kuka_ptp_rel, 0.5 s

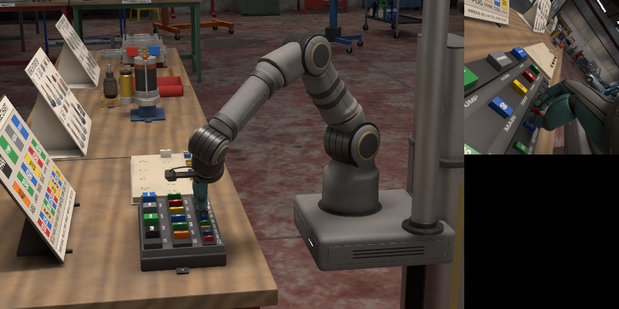R joints -29 27 6 96 -35 87 140, 418 120 42, -1 -9 -100, -4 -100 9, 17, tips 13 23 104, 20 52 106, 5 53 105. Torso joints 443. Base. Camera 534 1672 628, -11 -95 -29, -99 12 -1

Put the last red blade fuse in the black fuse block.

PTP_REL {A1 0.35, A2 -2.32, A3 0.31, A4 1.33, A5 -0.42, A6 -0.99, A7 -2.37}
GRIP(14.9)
SET_thumb({thumb_x 0.0, thumb_y 3.7, thumb_z 0.2})
